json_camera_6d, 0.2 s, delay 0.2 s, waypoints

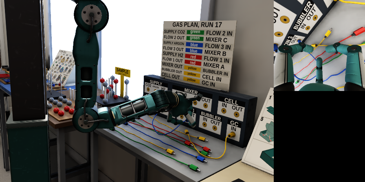R 217 131 1124, 46 65 61, -46 76 -46, 37, tips 0 -27 137, 23 13 136, -23 13 136. Base. Camera 456, 3 -97 -22
{"arm": {"position": [0.217, 0.131, 1.124], "rotation": [0.760, 0.069, -0.646, -0.462, 0.757, -0.462], "gripper": 0.037, "thumb": [0.000, -0.027, 0.137], "index": [0.023, 0.013, 0.136], "middle": [-0.023, 0.013, 0.136]}, "base": [0.000, 0.000, 0.000]}

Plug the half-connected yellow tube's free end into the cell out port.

{"arm": {"position": [0.215, 0.152, 1.140], "rotation": [0.729, 0.174, -0.662, -0.545, 0.732, -0.408], "gripper": 0.038, "thumb": [0.000, -0.027, 0.137], "index": [0.022, 0.013, 0.136], "middle": [-0.023, 0.014, 0.136]}, "base": [0.000, 0.000, 0.000]}
